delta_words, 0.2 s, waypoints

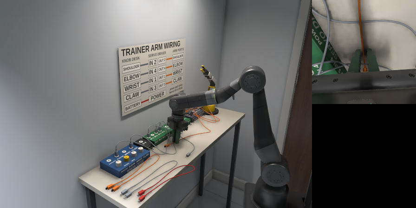R 102 629 1171, -8 99 -7, 66 0 -75, 13. Base. Camera 1463, 0 34 94, 100 1 0

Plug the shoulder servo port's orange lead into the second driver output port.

R left 1 down 1 close 7 B500500500
